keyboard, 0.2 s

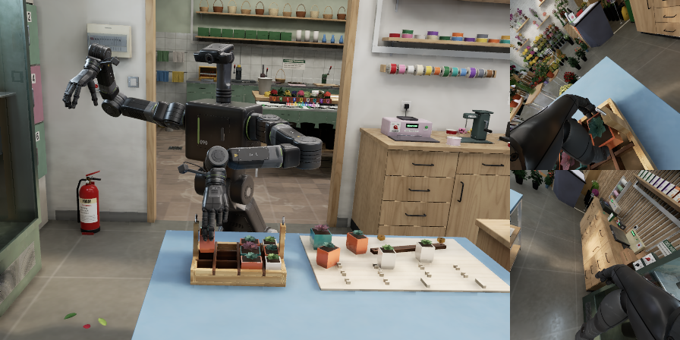R -658 248 1819, 0 100 0, -47 0 -88, 96, tips 15 -12 123, 21 106 124, 4 106 125, -13 107 122, -28 104 102. L -109 535 1282, 0 100 1, -5 -1 100, 56, tips 15 -9 124, 24 -81 125, 6 -81 125, -10 -43 57, -22 -42 52. Base. Camera 657, 1 26 97, 100 -5 0

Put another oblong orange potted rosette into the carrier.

R> d1 r1 L> f6 x15
